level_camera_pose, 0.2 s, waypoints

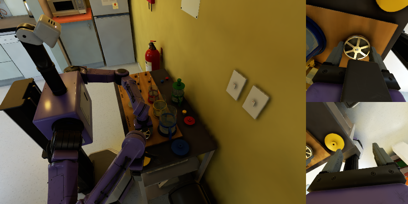R -81 701 293, 0 100 0, -6 0 -100, 81. L -76 794 542, 0 100 0, -96 0 -29, 71. Base. Camera 818, -2 70 71, 100 3 0
R480675323500600500494500400081 L481698386500600500404500471071 B500500500

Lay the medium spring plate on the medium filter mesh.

R480675324 L481698386500600500404500470080 B500500499
